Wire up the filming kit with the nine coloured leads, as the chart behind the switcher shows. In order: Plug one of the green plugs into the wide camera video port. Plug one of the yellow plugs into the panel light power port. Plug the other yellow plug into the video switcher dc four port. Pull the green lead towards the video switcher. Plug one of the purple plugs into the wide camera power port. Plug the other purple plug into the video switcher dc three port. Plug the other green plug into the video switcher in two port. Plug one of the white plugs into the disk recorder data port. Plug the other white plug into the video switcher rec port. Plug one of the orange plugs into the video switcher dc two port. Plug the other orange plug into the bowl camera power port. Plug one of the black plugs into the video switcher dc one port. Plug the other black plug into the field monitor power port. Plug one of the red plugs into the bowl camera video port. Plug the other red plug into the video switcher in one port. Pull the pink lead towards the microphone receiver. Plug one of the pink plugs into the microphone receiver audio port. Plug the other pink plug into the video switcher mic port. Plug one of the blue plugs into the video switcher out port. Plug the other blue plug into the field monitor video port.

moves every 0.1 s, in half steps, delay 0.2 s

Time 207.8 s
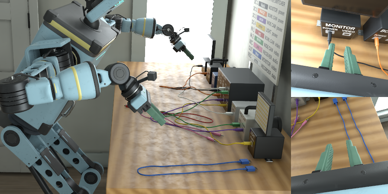C519 R520631574571571501502500400030e409603549 L571642847570571487482500402022e458596838

L447470365498580500500e492504501
L442482364498582500500e506518501
L440492362498584500500
L439496364500582500500
L439498364500582498500
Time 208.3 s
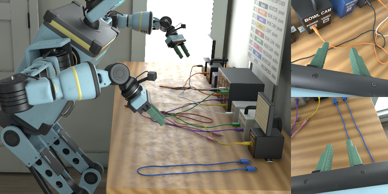C519 R520631574571571501502500400030e409603549 L558635815548571448427499432047e456595838

L437498369498582498500
L436498373498582500500
L436498373500582500500
L439498378500582500500
L439498380500582500500e597556451
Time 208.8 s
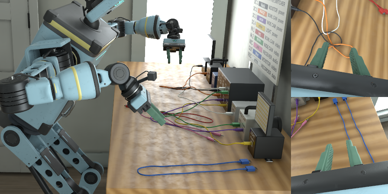C519 R520631574571571501502500400030e409603549 L542635780499571429400499500047e467604836

L437500381500580500500
L440500382500580500500
L440500384500580500500
L442498386498580500500e604522397
L445500388498580500500e599486392
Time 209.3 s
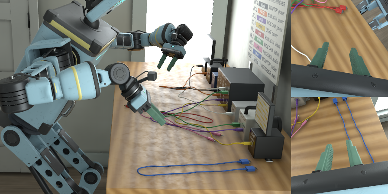C519 R520631574571571501502500400030e409603549 L525635744448571453432499574047e498621816

L445502388500580500500e594462383
L447512389500578500500e584450372
L452522395500576500500e570446362
L458526406500568500500e552446363
L464528419498558498500e534450377
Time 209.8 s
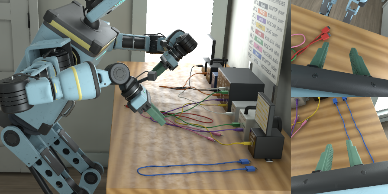C519 R520631574571571501502500400030e409603549 L511637714429570501499499600047e522612783

L473534438498544500500e519460397
L480536455500532500500e509470421
L489532473500518500500e503482455
L494526487498508498500e501492480
L497514496e501498492
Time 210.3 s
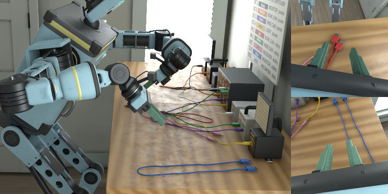C519 R520631574571571501502500400030e409603549 L505646699434570527536499593047e527602759

L500504500500500500500
hold
L500500500500500500500
L498502500500500500483
L488508502
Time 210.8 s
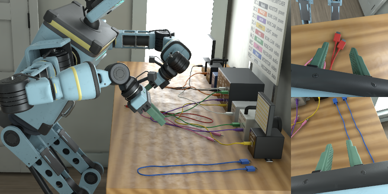C519 R520631574571571501502500400030e409603549 L505648699435571527538499593047e527602758

L477516506500502500500
L465524510498504500500
L456532514498504500500
L454540514500504500500
L460544513e499520506
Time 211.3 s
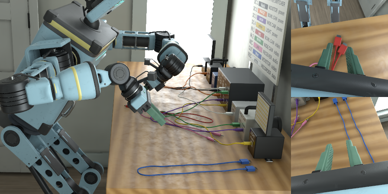C519 R520631574571571501502500400030e409603549 L499652700435571528539500592030e527604759

L471542509498502500500e499518504
L481536505e499518504
L488524502
L494516503500500500509
L501508506
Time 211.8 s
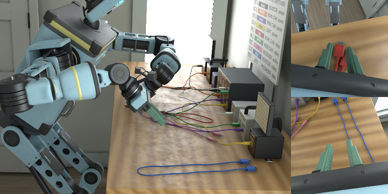C519 R520631574571571501502500400030e409603549 L491663702436571529541500591030e527611761

L506502509500500500510
L506500509
L503498508
L503494506
L500492500500500500482
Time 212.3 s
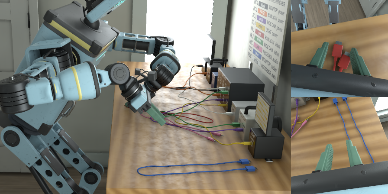C519 R520631574571571501502500400030e409603549 L491664704436571529541500591048e527611763

L496494490
L494502487
L496516490
L497526496500500500470
L500522500
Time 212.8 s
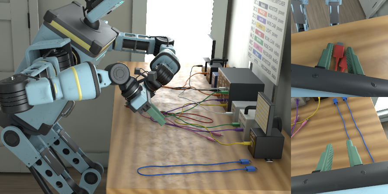C519 R520631574571571501502500400030e409603549 L490663703436571529541500591030e527611761

L502520500
hold
hold
hold
L499510496
L497500492
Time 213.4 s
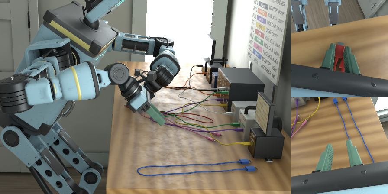C519 R520631574571571501502500400030e409603549 L490664703435570530542500591020e527612761

L493498483
L488498478e501494480
L491500481
L494502487500500500510
L497504492500500500508
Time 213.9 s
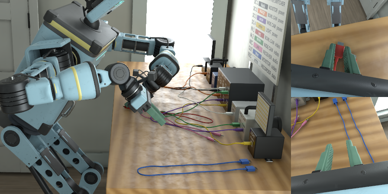C519 R520631574571571501502500400030e409603549 L489664699436571530542500591020e527612758

hold
L500500500
hold
L500504500
L500508500
L500510500
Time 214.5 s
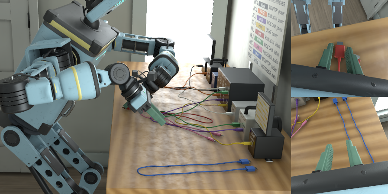C519 R520631574571571501502500400030e409603549 L488664698436571530542500591028e527612756

L500508500
hold
hold
L500500500500500500472
hold
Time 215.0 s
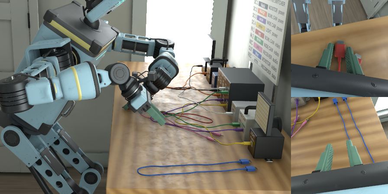C519 R520631574571571501502500400030e409603549 L488666698436571530542500591028e527613756

hold
hold
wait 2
L506484497
L511466496
L519444493
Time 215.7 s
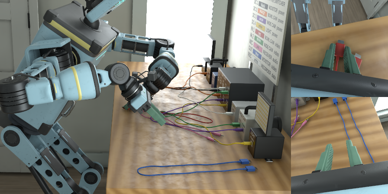C519 R520631574571571501502500400030e409603549 L488666698436571530542500591020e527613756

L523426494500496500500e503456504
L529402505500484500500e501440532
L534388521500470500500e497438557
L534386535500460500500e490440583
L534386545502452500500e480442599
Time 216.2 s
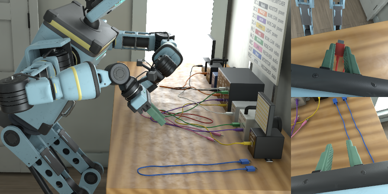C519 R520631574571571501502500400030e409603549 L494649697435571526537500593020e527603759

Re500500500 L535386549502448502500e471444602
L535394549502446502500e462454602
L544414554500436500500e450464612
L551440562500428500500e439480618
L556468570500424500500e429500619
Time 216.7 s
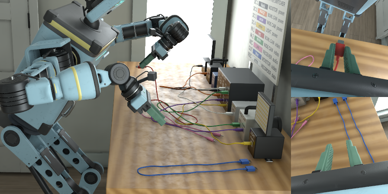C519 R520631574571571501502500400030e409603549 L503618709430571495493500600020e521588784

L559492573502422500500e420514615
L561500573502420500500e414518604
L563500575502420498500e410520592
L566500576502420498500e412524578
L566500578500420500500e415522563
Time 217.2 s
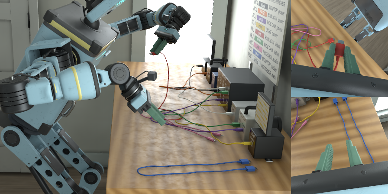C519 R520631574571571501502500400030e409603549 L517610728450571450429500571020e501588815

L568500580500420500500
L569498582502420498500
L567498584502420498500
L568498588502418498500
L568498590500420498500
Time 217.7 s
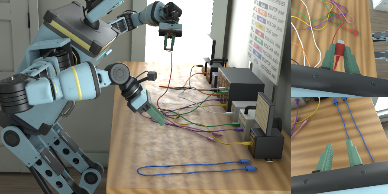C519 R520631574571571501502500400030e409603549 L536610752502572430400500496020e475596833

L566498590500420500500
L567502594500418500500
L564508593502420500500
L560536589500424498500
L555570584500428498500
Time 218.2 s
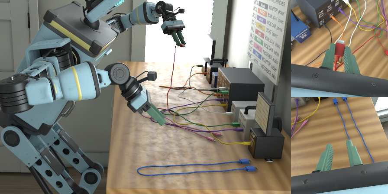C519 R520631574571571501502500400030e409603549 L552610774545572447424500434020e465600836

L546596577500436500500
L542608568500444500500
L541616564500448500500
L542614558500450500500
L548600543500464502500
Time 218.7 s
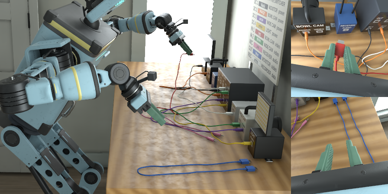C519 R520631574571571501502500400030e409603549 L566632799569572488483500402020e461603837

L555582523500480502500
L554562509500490500500e556496484
L547548502e548494486
L535530500500500500500e538494487
L522520498
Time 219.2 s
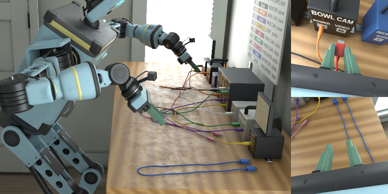C519 R520631574571571501502500400030e409603549 L578653808569572505506500400020e471603835

L510506498
hold
hold
L507502503500502500500
L513504506500504502500
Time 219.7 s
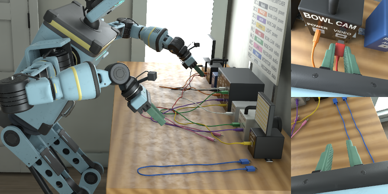C519 R520631574571571501502500400030e409603549 L583657808569572505507500400020e476603833

L515504504
L514500502
L514500500
L512500500
hold
